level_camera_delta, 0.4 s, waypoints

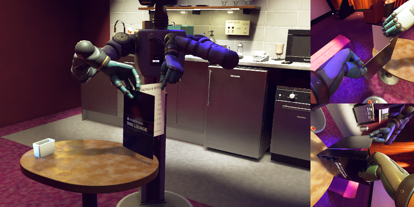R -77 238 1110, 52 76 -40, 62 -1 78, 0, tips 15 40 124, 21 53 126, 4 53 125, -13 50 122, -27 49 109. L 35 236 1289, -34 93 -14, -41 -1 91, 0, tips 17 -39 124, 17 -51 125, 6 -45 62, -10 -43 56, -22 -42 51. Camera 466, 0 23 97, 100 -2 0

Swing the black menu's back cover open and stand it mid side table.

R500500499500500500500t500514495i498489496m500498499r501497499l500501500 L476502522500485507500t498486495i502512495m500500500r500500500l501501501
